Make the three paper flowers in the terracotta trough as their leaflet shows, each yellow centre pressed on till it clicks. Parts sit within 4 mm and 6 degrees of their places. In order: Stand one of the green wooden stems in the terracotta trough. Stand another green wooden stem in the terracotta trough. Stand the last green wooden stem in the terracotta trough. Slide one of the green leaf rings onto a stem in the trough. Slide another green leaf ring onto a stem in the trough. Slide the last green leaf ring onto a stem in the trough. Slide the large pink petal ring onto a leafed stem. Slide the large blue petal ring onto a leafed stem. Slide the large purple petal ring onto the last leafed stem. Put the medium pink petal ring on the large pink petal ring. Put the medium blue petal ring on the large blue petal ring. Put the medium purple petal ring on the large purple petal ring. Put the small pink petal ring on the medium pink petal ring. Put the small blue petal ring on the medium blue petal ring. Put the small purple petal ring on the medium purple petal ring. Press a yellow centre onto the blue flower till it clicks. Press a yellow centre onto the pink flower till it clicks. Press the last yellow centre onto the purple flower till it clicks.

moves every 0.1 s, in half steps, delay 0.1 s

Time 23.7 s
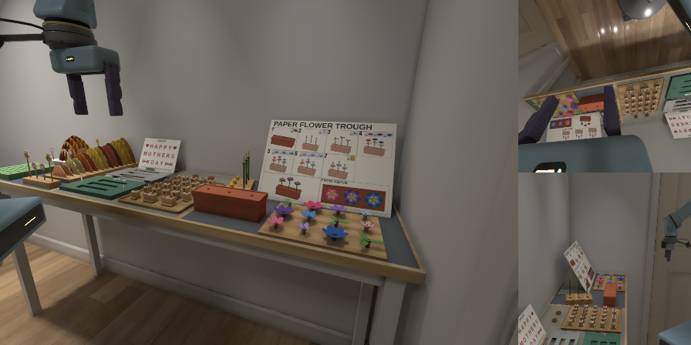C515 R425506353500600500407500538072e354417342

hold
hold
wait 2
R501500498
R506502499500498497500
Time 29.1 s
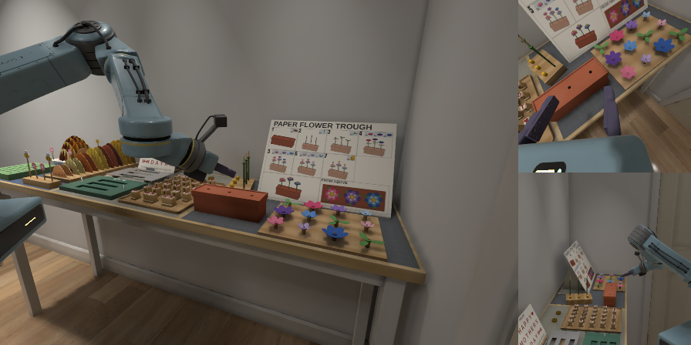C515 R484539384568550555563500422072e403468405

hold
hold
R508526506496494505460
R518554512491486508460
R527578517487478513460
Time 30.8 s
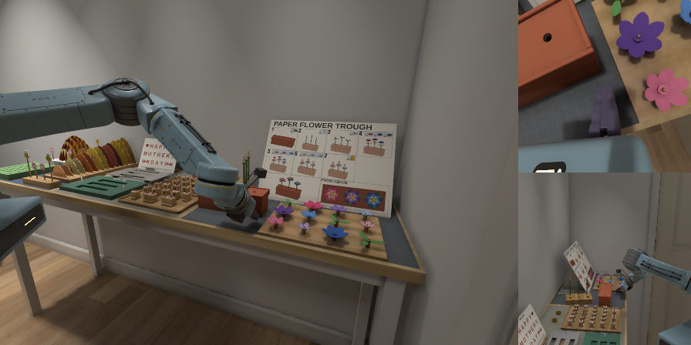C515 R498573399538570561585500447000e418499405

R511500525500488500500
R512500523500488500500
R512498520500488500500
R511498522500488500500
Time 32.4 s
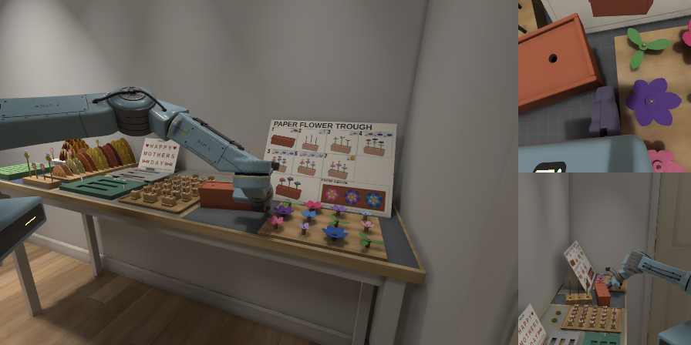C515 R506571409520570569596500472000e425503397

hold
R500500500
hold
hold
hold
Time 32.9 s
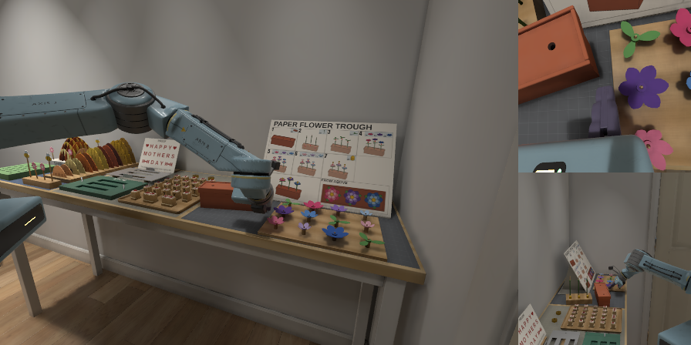C515 R506570407520570569596500472000e426502396

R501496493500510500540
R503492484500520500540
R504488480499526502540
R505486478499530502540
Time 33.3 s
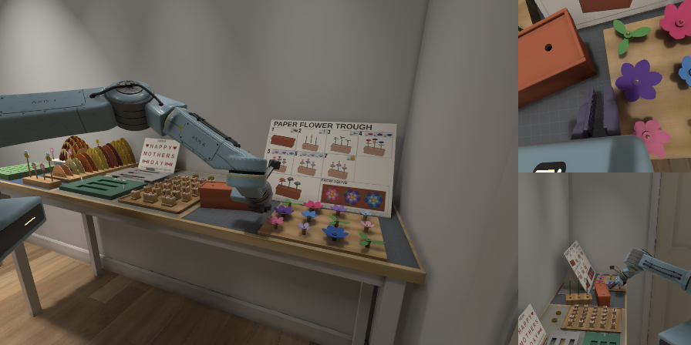C515 R506569404528570566592501460026e424500398

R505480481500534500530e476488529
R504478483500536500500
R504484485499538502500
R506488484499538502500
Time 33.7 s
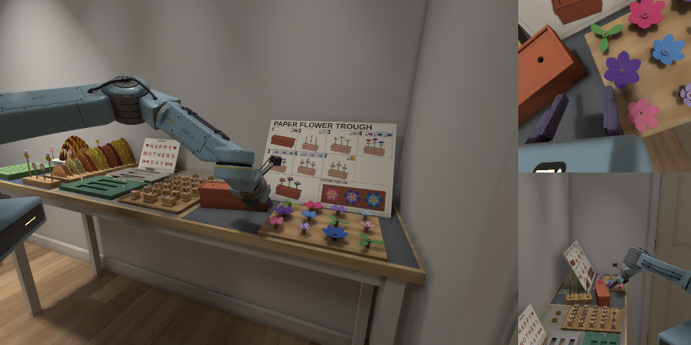C515 R507565400544570556578501437056e418497405

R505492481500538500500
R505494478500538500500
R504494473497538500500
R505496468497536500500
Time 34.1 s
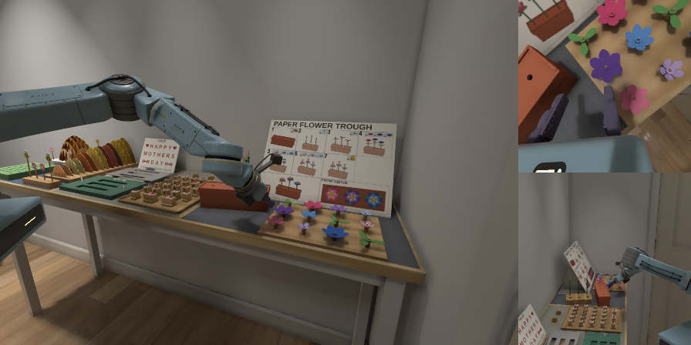C515 R509563395558571540557501418056e413496410

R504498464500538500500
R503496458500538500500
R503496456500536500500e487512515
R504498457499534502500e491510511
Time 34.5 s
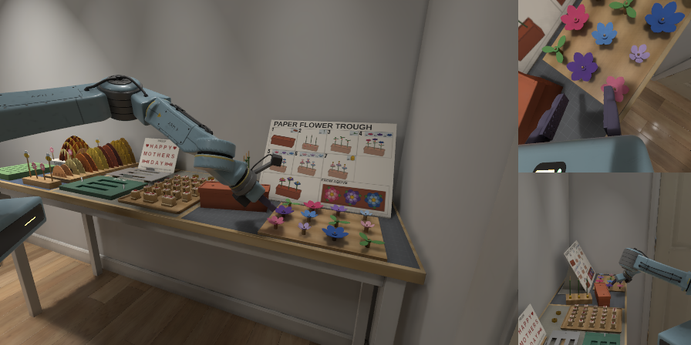C515 R509562387567571523532501405056e410497413

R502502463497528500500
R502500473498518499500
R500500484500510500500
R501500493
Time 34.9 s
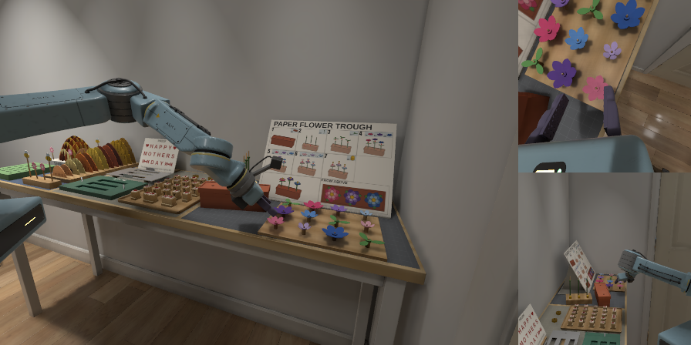C515 R510562381569571512517500401056e410498414

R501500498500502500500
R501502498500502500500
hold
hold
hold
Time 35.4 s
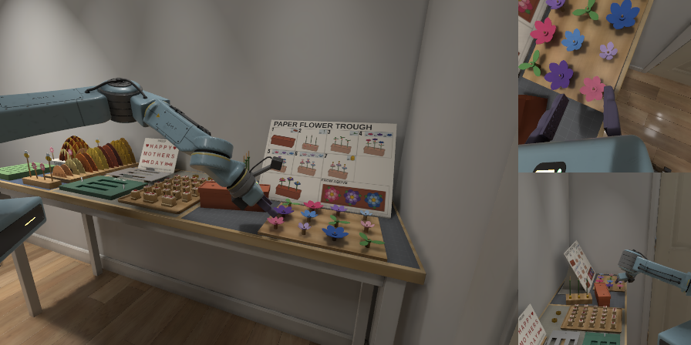C515 R510562380569571511515500401056e410498414

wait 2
R510512500
R518524500500502500500
R517532498
R510530500
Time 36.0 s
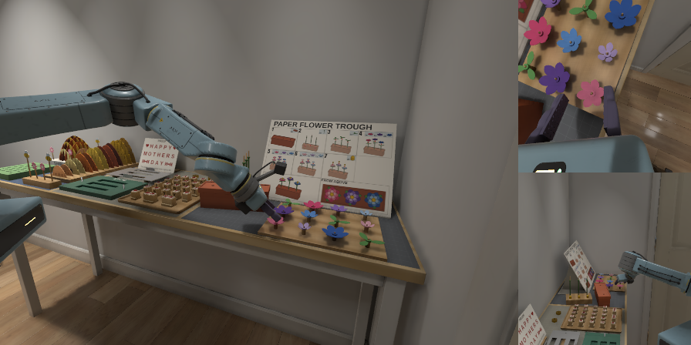C515 R513567380569571510515500401056e412501413

R503520503
R499508507
R498502506
hold
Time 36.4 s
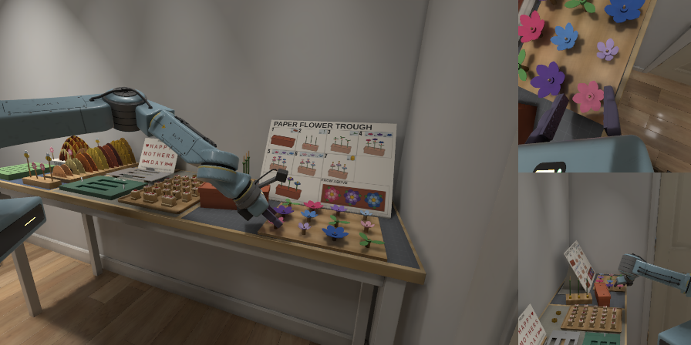C515 R513569381569571510515500401056e412504413

hold
hold
R500500500500500500490
hold
hold
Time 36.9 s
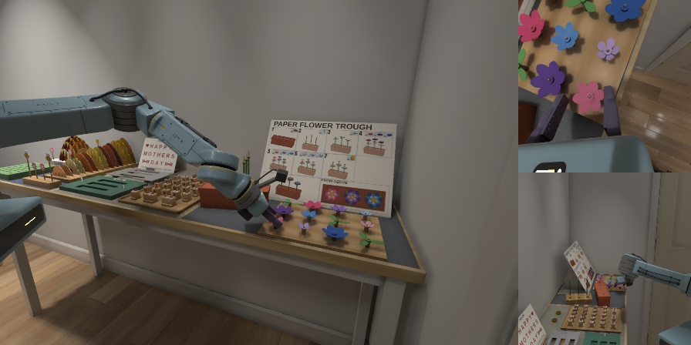C515 R513569381569571510515500401048e412504413

hold
hold
hold
R500488500
R501478498
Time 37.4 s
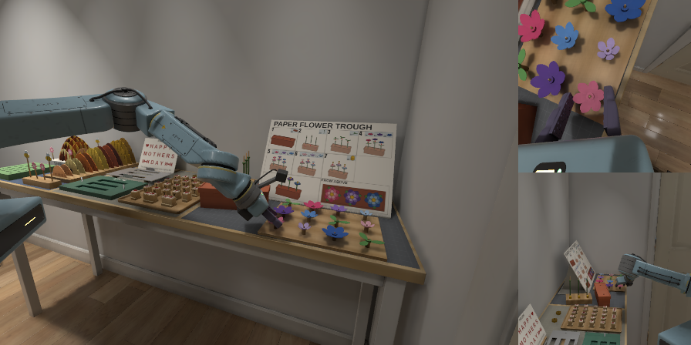C515 R513569381569571510515500401046e412503413

R512474489
R525480476
R531490469
R528496469e526510475
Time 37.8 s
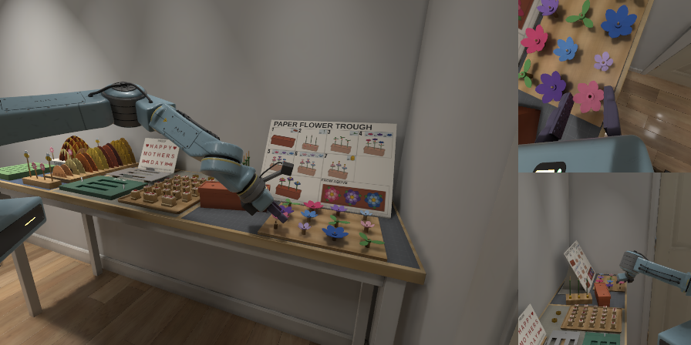C515 R517565377569571510515500401046e415500409

R521500478
R510500490
R503500497
hold
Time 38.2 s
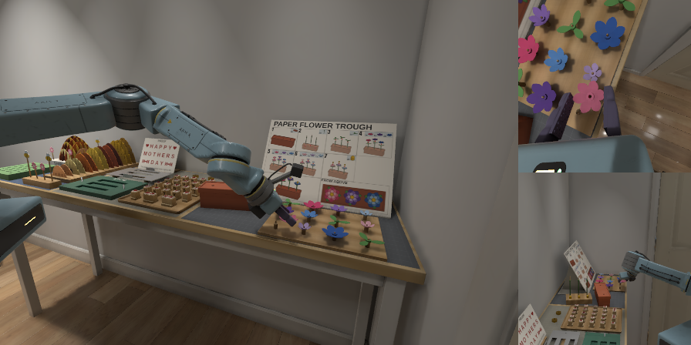C515 R520564374569571510515500401046e418502406

hold
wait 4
R519504502
R537508502
R543510502
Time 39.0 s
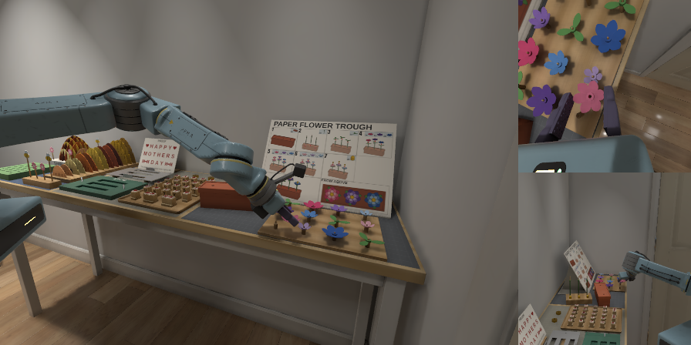C515 R524565374569571510514500401047e420504404

R536508504
R525506505
R513504500
R504506501
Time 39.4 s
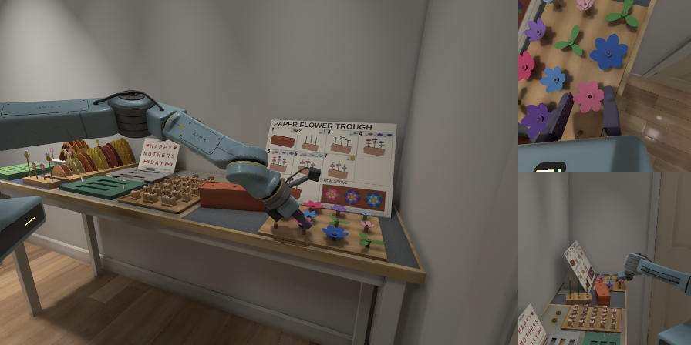C515 R530567374569571510514500401046e423506400

R500510500
R500510500
hold
hold
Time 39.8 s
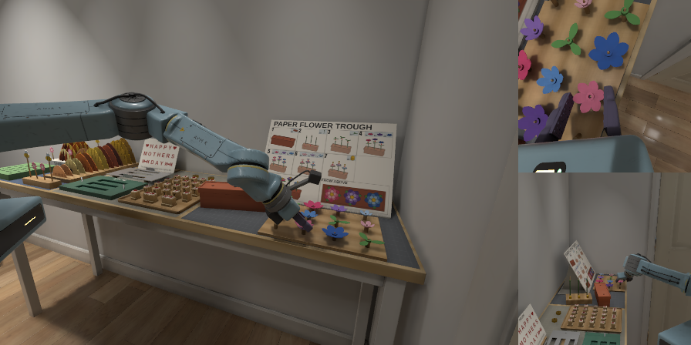C515 R530568375569571510515500401047e424507400

hold
hold
R500500500500500500508
hold
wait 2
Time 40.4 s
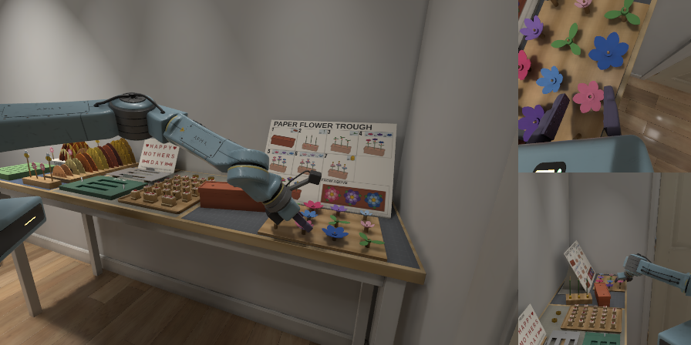C515 R530568375569571510515500401055e424507400

R501494498500498500500
R500484497499496502500
R489476501498492506500
R470478511497486510500
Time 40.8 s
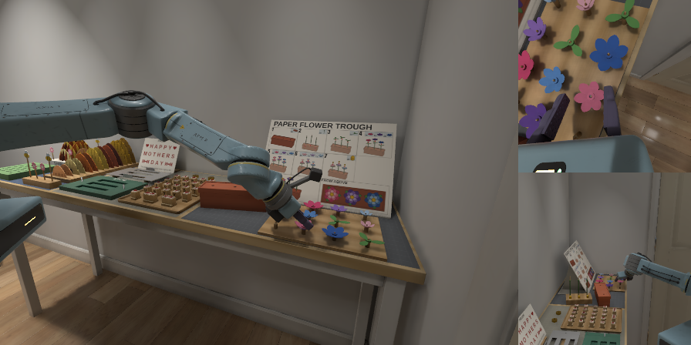C515 R529566374568573512518499402055e424505399

R448486525496482515500
R430498535496482517500
R430504535496484515500
R440504529498486512500e470484530
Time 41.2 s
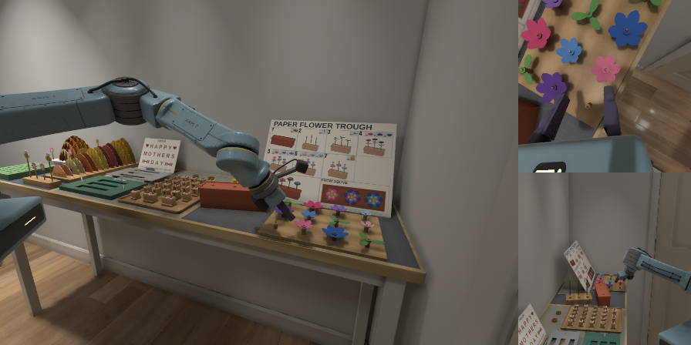C515 R516564381558580518530499405055e418497405

R459504518498490509500e478490521
R480502509
R492500504499498502500
R497502500
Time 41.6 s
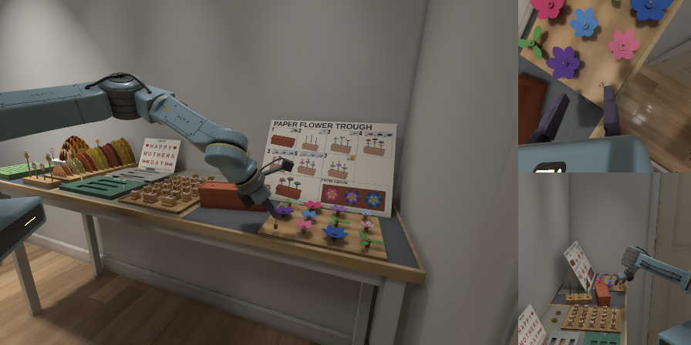C515 R510564383554582520535500406055e415495408

hold
hold
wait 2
R510518503502500501468
R519534508
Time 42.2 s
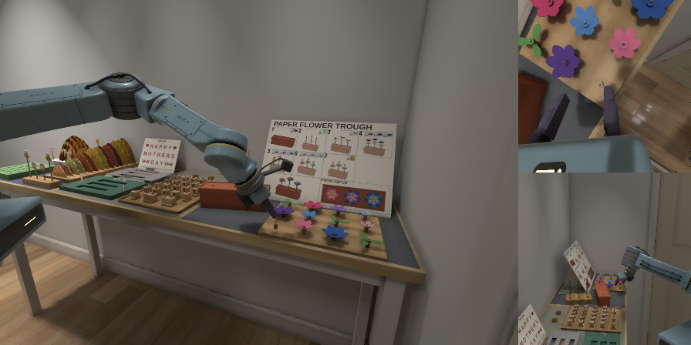C515 R510566384553582520535500406051e416496407

R516538508
R508530506
R501520506
R498516506
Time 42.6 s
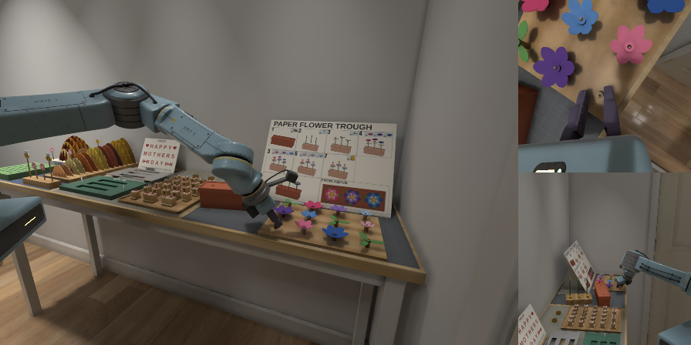C515 R513573385553582520535500406023e417501407

R498510506
hold
hold
hold
R499500502499500502490
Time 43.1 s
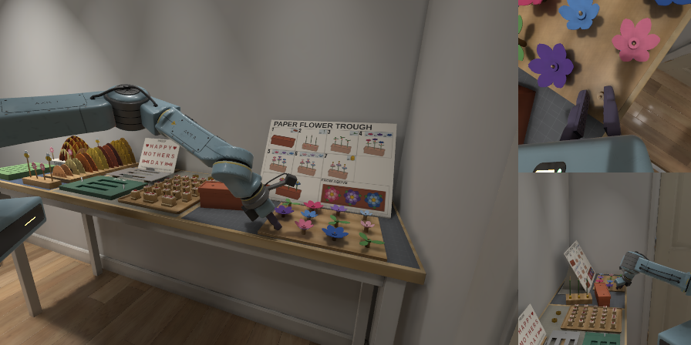C515 R513574386553582520535500406022e417502407

R499500502499500502490
R500500500500500500479
hold
hold
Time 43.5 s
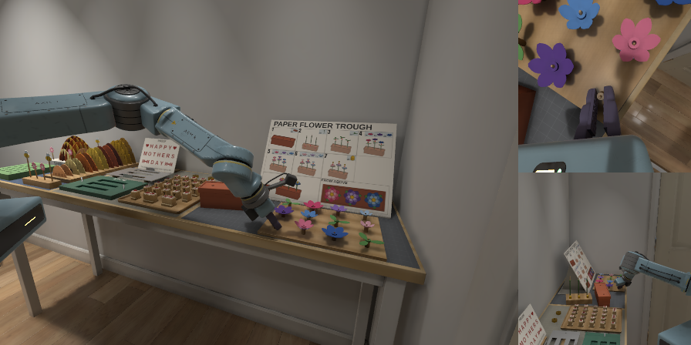C515 R512574386553583520535500406010e417502407

hold
hold
hold
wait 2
R497498482500492500500
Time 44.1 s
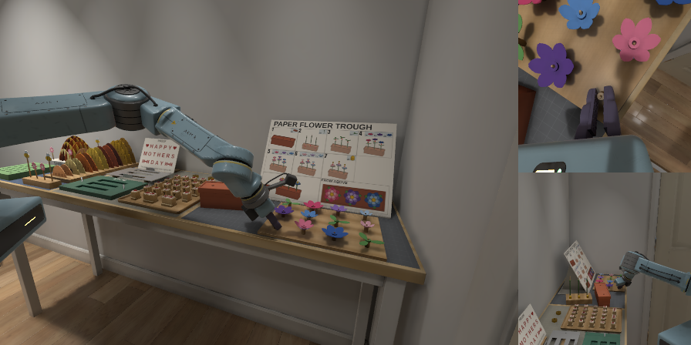C515 R512574386553583520535500406009e417502407

R492498465500486500500
R500498456500484500500
R509498461500482500500
R518498463500480500500
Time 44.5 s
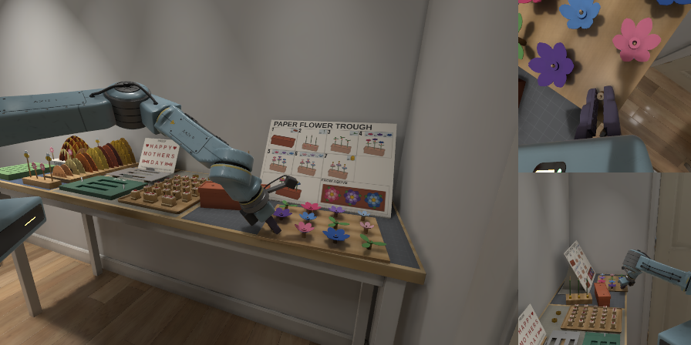C515 R512574379550583525544500410009e422501401

R519498464500480500500
R518498466501482498500e529508459
R515498463501482498500
R497498466500488500500
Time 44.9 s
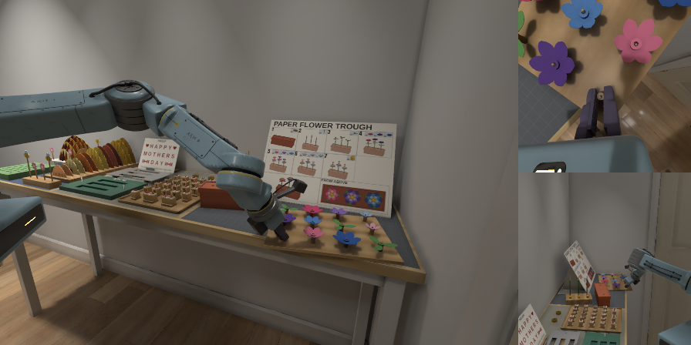C515 R516574371546583532557500418009e428502391

R475500474500494500500
R455498489500500500500
R446498497500504500500
R442498501500506500500
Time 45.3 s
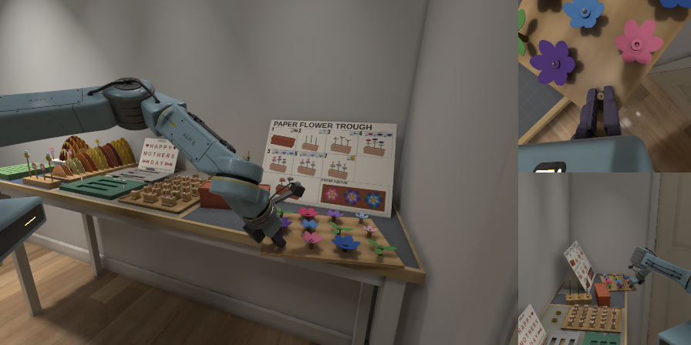C515 R510574367545583534560501420010e426498394

R443500500500506500500
R444500498e475486531
R446498497
R458498497
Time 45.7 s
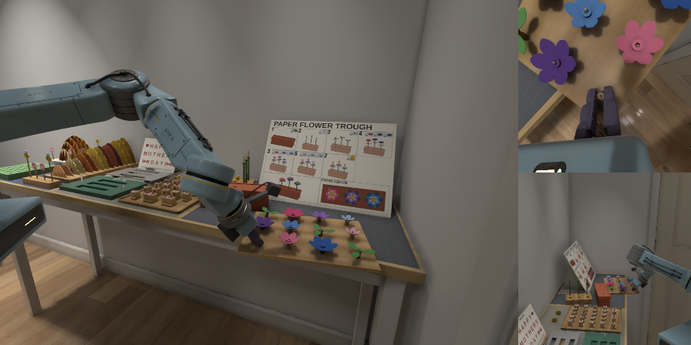C515 R497574367546583532557500418010e421494400

R474500497
R488500498
hold
hold
